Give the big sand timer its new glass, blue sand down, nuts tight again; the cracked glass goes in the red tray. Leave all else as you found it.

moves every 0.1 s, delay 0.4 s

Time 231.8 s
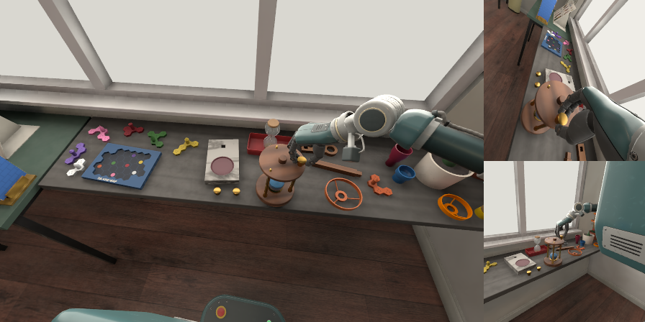C553 R544619336500600499424501565018t515528624i524562625m506561625r490543556l478542551e618559262

R499501498500547500500
R499502498500547500500
R499502498499547500500t500511497
R499502498499547500500
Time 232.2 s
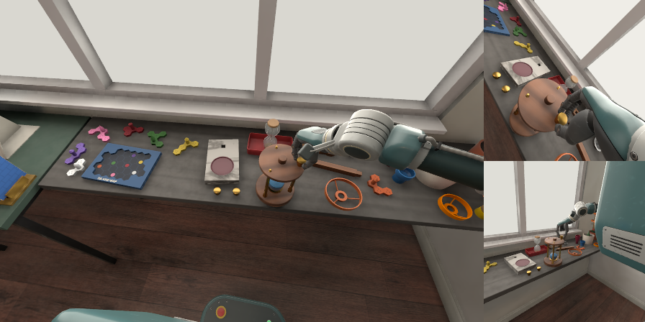C553 R544619336499600499483500599018t516528624i524562625m506561625r490543556l478542551e616562266

R499501497499546499500
R498501497499546499500
R498501497499547500500
R498501498499547500500
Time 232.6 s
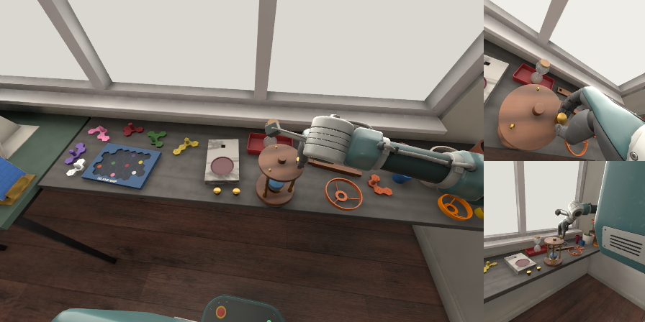C553 R544619336498600501550501586018t516527624i524561625m506560625r490543556l478542551e605567280

R498501498499547500500
R498500498499542500500
R498500499499533500500
R498500499500521500500
